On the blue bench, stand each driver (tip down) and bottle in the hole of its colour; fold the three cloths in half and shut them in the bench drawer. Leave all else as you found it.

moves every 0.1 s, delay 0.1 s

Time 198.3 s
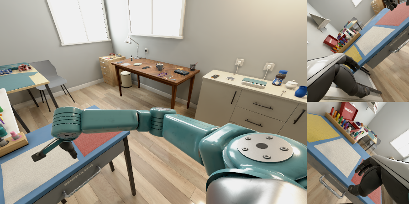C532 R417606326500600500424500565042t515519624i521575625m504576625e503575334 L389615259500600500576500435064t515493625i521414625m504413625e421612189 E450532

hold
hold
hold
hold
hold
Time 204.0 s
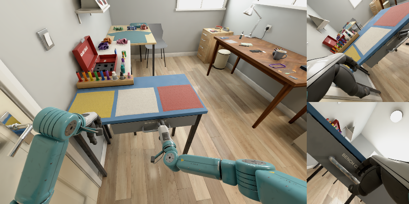C542 R506656358491571570490429570038t515520624i521573626m504573625e568602278 L438610322500600500513500401064t515493625i521414625m504413625e416608249 E492542

R499502501i500494500m500495500
Rt500504500i500495500m500495500
Rt500499500i500498500m500499500
Rt500504499i500495499m500497499
Rt500501500m500498500
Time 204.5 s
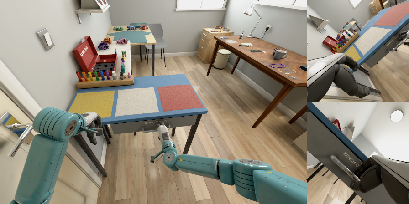C542 R506657359490571570490429570019t515529624i521564626m504563625e567602278 L438610322500600500513500401064t515493625i521414625m504413625e416608249 E492542

Rt500504500i500494500m500495500
hold
Rt500504500i500496500m500495500
Rt500504500i500494500m500495500
Rt500504500i500499500m500499500
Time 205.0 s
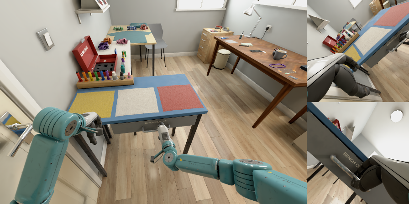C542 R506657359490571570490429570009t515534624i521558626m504558626e567602278 L438610322500600500513500401064t515493625i521414625m504413625e416608249 E492542

Rt500504499i500496498m500498499
Rt501515495i499489495m500495497
Rt503524489i499482492m501491495
Rt503525488i498481491m501490495
Rt503525489m501490496
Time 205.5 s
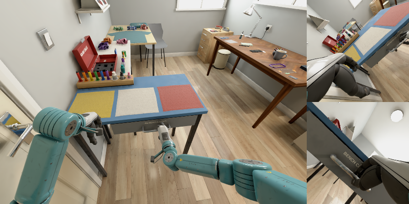C542 R506658359491571570490429570003t516538623i522555625m504556625e567602278 L438611322500600500513500401064t515493625i521414625m504413625e416608248 E492542

Ri499482492
Rt502523490i503485494
Rm500496498
R500496500
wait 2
R500498499
R500500499
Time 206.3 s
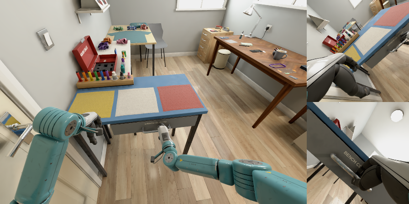C542 R506658359490571570490429570000t516538623i519551624m505552624e566602278 L438610322500600500513500401064t515493625i521414625m504413625e416608248 E492542

R500500497
R500499496
R501499493
R501499491
R501499490t501523489
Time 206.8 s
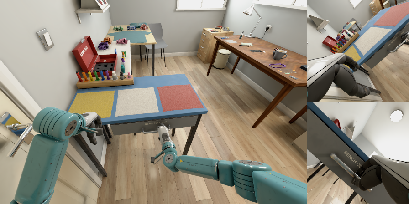C542 R506658358490571570490429570000t516539623i519552624m505552624e567603277 L438611322500600500513500401064t515493625i521414625m504413625e416608248 E492542

R501499490
R501499488
R502498488
R501498491
hold
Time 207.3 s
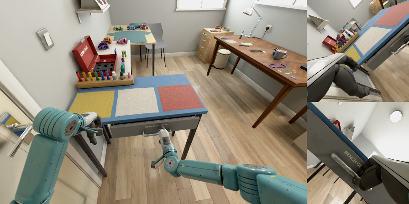C542 R507659353490571570490429570000t516540622i519552624m505552624e569604275 L438611322500600500513500401064t515493625i521414625m504413625e416608248 E492542

hold
hold
R501499494t500522490e504499501
R502500487e506500498
R503500479t500523490i500484493m499495498
R504499474
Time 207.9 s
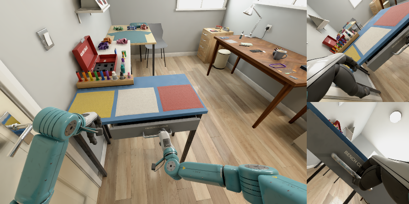C542 R507659349490571570490429570000t515541622i520552624m505552623e572604273 L438610322500600500513500401064t515493625i521414625m504413625e416608248 E492542

R504499471
R504498469t501522490i495488495
R504498468
R504498468m501499500e512502489
R505498469i497485493e511501490
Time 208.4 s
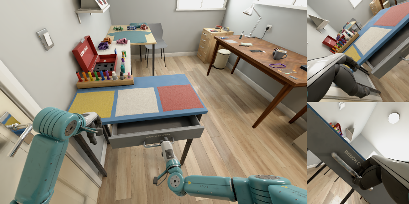C542 R509659336490571570490429570000t514542622i523551625m504549623e577606268 L438611322500600500513500401064t515493625i521414625m504413625e416608248 E492542

R505498469m501495498
R505498470t503522490i499483492m500494497
R505498473i503481491
R504498476
R503498479t503523489i499484492
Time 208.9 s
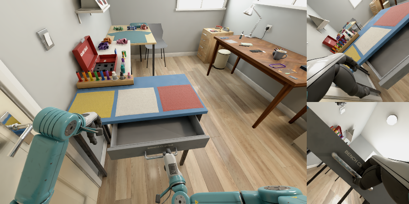C542 R511659321491571570490429570000t514542622i521551624m504548623e581607261 L438611322500600500513500401064t515493625i521414625m504413625e416608248 E492542

R503498481
R502498485
R502498490
R501498496
hold
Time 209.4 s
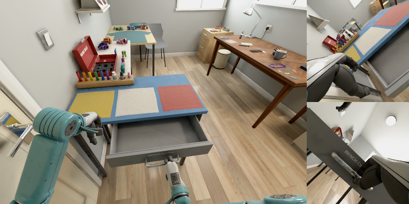C542 R512659312490571570490429570000t514542622i520551624m504548623e583608257 L438611322500600500513500401064t515493625i521414625m504413625e416608248 E492542

hold
R501498495
R502499489e502500499
R502499484
R503499483
R503499482
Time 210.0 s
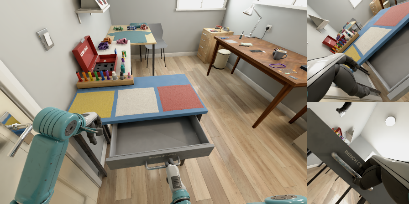C542 R513659309491571570490429570000t514542622i520551624m504548623e584608257 L438611322500600500513500401064t515493625i521414625m504413625e416608248 E492542

R503499482500500500500
R503499483
R502499485
R502499490
hold
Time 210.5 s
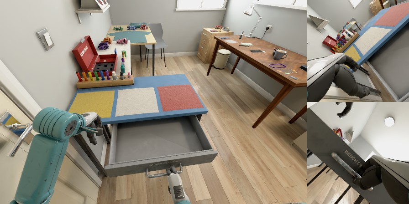C542 R514659301490571570490429570000t514542622i520551624m504548623e585608252 L438610322500600500513500401064t515493625i521414625m504413625e416608248 E492542

hold
hold
R501499494
R502499489
R502499486
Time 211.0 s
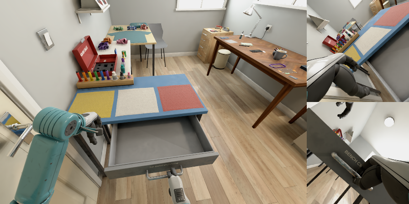C542 R514659298491571570490429570000t514542622i520551624m504548623e586609251 L438610322500600500513500401064t515493625i521414625m504413625e416608248 E492542

R502499486
R502499487
R502499488
R502499490
R502499492
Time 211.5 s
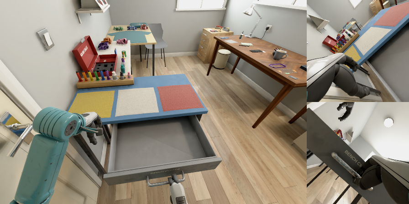C542 R515659293491571570490429570000t514542622i520551624m504548623e586609248 L438610322500600500513500401064t515493625i521414625m504413625e416608248 E492542

R501499495
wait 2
Rt502517493i500487494m501497498
Rt500506498i500495498m500499499
Rt500499500i500501500m500501500
Rt500499500
Rt500499500i500501500m500502500
Rt500498500i500502500m500503500
Rt500494500i499507500m499508500
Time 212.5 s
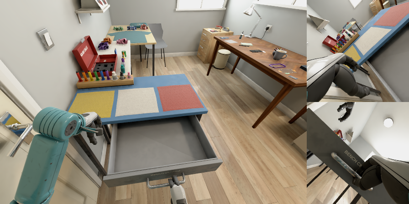C542 R515659291490571570490429570000t514540623i520553625m504550623e587609247 L438610322500600500513500401064t515493625i521414625m504413625e416608249 E492542

Rt501485501i500514501m500514501
Rt501486501i501514500m500514501
Rt501491501i501509500m501511502
hold
hold
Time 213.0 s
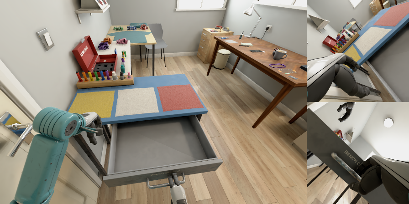C542 R515659291490571570490429570026t515525624i520568625m504566624e587609247 L438610322500600500513500401064t515493625i521414625m504413625e416608249 E492542

Ri501500500
Rm500501500
hold
hold
Rm500501500
hold
R500500501m500502500
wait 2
R500497498t500499500i500502500m500504501e501499503 L501501504
R501493494 L502502508500501500500i500501500
R502489489 L503504514t500496500i500503500m500502500
R503484487t500497500i500503500m500502500 L503504517500502500500t500499500i500501500
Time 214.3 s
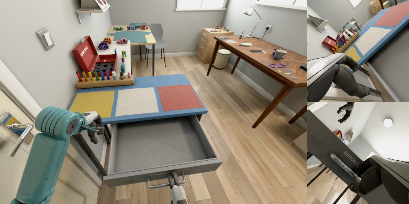C542 R515658290490571570490429570031t515524624i521570625m504571625e587609248 L439611324500600500513500401064t515493625i521414625m504413625e416608249 E492542

R506478490499498500500t500496500i500504500 L503504519t500497500i500502500
R510473496498497500500i500503500 L504505519500502500500t500500499
R513469502498495500500m500501500 L504505519501502500500t500501500i501500500e497493510
R515466509497494499500t500498500i500502500m500502500 L504505518501502500500t500499500i500501500e491491510
R513467518495494498500t500498500 L503505518t500500501i500499500m500501500e494491511
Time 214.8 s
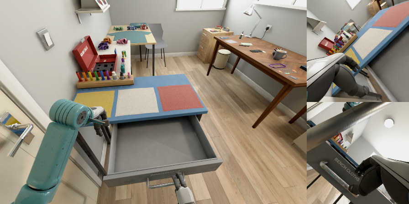C542 R519646286488573568487431571038t515520624i521574625m504573626e596603248 L441613334500600499510499400060t515490624i521416625m504415625e417605255 E492542

R509471527493495498500t500497500i500502500m500503499 L504505519500502500500t500499500i500501500m499500500e501493511
R504476536490496498500i500502500m500502500 L503505519m500501500
R500480543487496497500t500497500i500502500m500503500e511475531 L504505519500502500500t500499500i500501500m500501500
R497483547486496496500t500497500i500503500m500503500e505476535 L504505519501502500500t500497500i500503500m500502500e499492511
R495485549486496496500e500478534 L504505519501502500500t499500500i500501500m500501500e494489512
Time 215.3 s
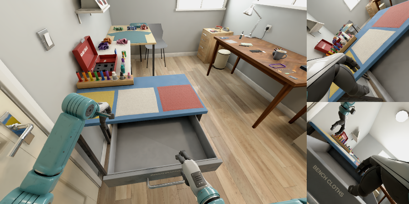C542 R523631304485584552477446581045t515517624i521577625m504577625e608587263 L443616345500600499506499400058t515490625i521417625m504416625e417600262 E492542

R492488549487498496500t500498500e494483533 L502504519t500496500i500503500m500501500
R488491549489499497500m500501500e486487534 L503504518500502499500t500501500i499500500
R483494549490499497500 L505505518t500499500i500499500m500501500e501490511
R481496550490500497500 L504505519501502500500i500499500m500502500e497487512
R479497550491500497500 L503505519501502500500e499488512
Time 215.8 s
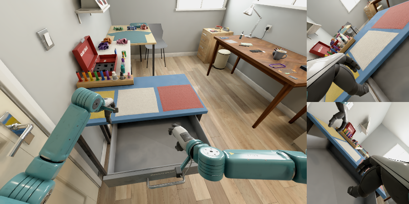C542 R518627327489593534471464589049t515515624i522579625m504579625e603581277 L445619353500600499503499400055t515488625i521419625m504417625e417596267 E492542

R479497550491500497500 L503505519m500501500e501488512
R480497549491500497500 L504505519500502500500i500501500e504489512
R480497550491500498500 L503504519500502500500
R479498550491500498500 L504505518500502500500t500496500i500503500m500502500
R479498550491500497500 L504504519501502500500t500498500i500502500
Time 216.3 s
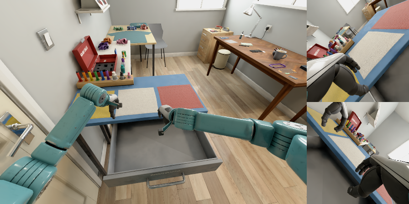C542 R507625353494598518470481593049t515515624i522579625m504579625e586576294 L446621363500600499500499400054t515488625i521419625m504419625e418589274 E492542

R480498550491500497500 L503505519501502500500t500497500i500502500
R480498548492500497500 L503504518t500501500i500499500
R484499540494500498500 L503503514501501500500t500501500i500499500
R489500528496500498500 L503503510
R495501515 L502502505500501500500
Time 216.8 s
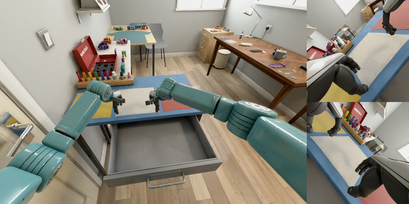C542 R497624378499600501469499595049t515515624i522579625m504579625e556568305 L448624373500600500497500400050t515486625i521420625m504421625e425583281 E492542

hold
R500501501500501500500
hold
R500500500500500500500
hold
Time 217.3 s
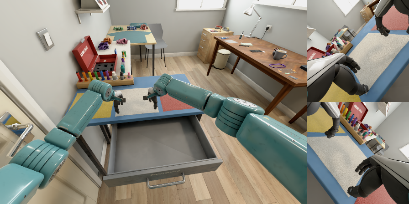C542 R496624381500600500470500595049t515515624i522579625m504579625e554567305 L449624374500600500496500400051t515486625i521420625m504421625e425582281 E492542

hold
hold
hold
L500500501
hold
L500500501
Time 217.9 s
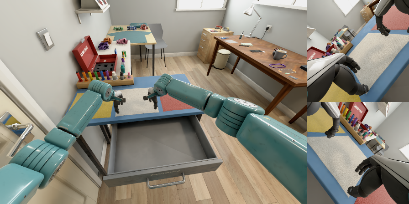C542 R496624381500600500469500595049t515515624i522579625m504579625e554567305 L449624374500600500496500400051t515486625i521420625m504421625e425582281 E492542

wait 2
B502500500
B510500500
B524499501
R500502502 B539499502
B547499502
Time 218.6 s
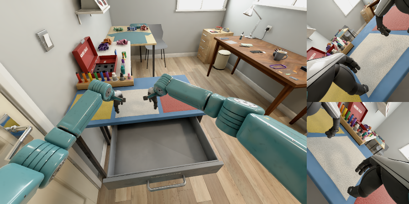C542 R496624381500600500469499595049t515514624i522579625m504579625e554568309 L449624375500600500496500400051t515486625i521420625m504421625e425582285 E492542

B545500501
B535500501
B519500501
hold
hold
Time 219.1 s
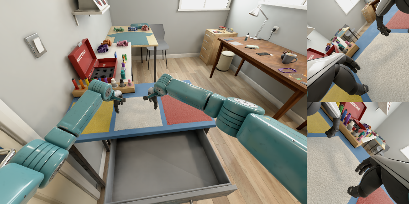C542 R496624380500600500469500595049t515515624i522579625m504579625e554567305 L449625374500600500496500400051t515486625i521420625m504421625e426582280 E492542

hold
hold
hold
hold
hold
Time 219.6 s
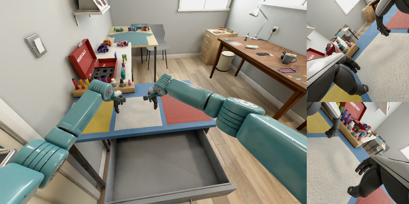C542 R496624381500600500469500595049t515515624i522579625m504579625e554567305 L449624374500600500496500400051t515486625i521420625m504421625e425582281 E492542

hold
hold
hold
hold
hold
R501505499 L501505500
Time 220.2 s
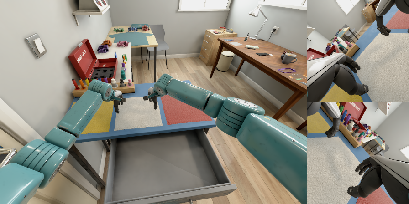C542 R496624381500600500469500595049t515515624i522579625m504579625e554567305 L449624374500600500496500400051t515486625i521420625m504421625e425582281 E492542

R503511499500501500500 L503510500
R504513499 L504513500
R503512499 L503512501500501500500
R502510499 L502510501
R501508499 L501507500
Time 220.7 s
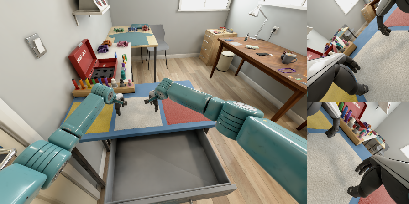C542 R497629380500600500470500595049t515515624i522579625m504579625e554570305 L450629374500600500495500400051t515486625i521420625m504421625e427583281 E492542

R500506500 L501506500
R500504500 L500504500
R500503500 L500503500
R500503500 L500502500
L500502500
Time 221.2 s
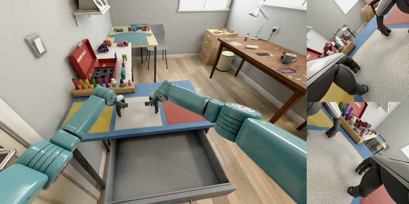C542 R497632380500600500470500595049t515515624i522579625m504579625e554571304 L450632374500600500495500400051t515486625i521420625m504421625e428583281 E492542

R500501500 L500502500
R500501500
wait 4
R500501499 L500501499
Rt501499500 Lm500499500
Li500501500
